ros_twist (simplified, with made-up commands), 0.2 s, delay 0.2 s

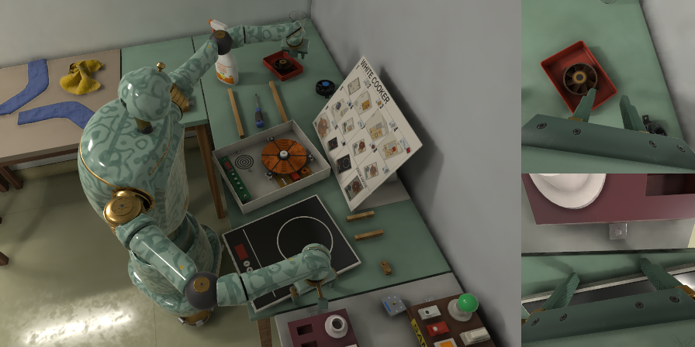R 634 -327 18, 4 -1 -100, -87 -49 -3, 110. L 536 711 110, 6 50 -87, 99 -14 -1, 44. Base. Camera 570 -759 1159, -10 60 -79, 99 10 -5

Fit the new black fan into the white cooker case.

right_twist: {linear: {x: 0.000, y: 0.000, z: 0.000}, angular: {x: 0.00, y: 0.00, z: 0.00}}
right_gripper: {position: 0.110}
left_twist: {linear: {x: 0.111, y: -0.080, z: -0.002}, angular: {x: 0.06, y: 0.01, z: -0.61}}
left_gripper: {position: 0.044}
cmd_vel: {linear: {x: 0.000, y: 0.000}, angular: {z: 0.00}}
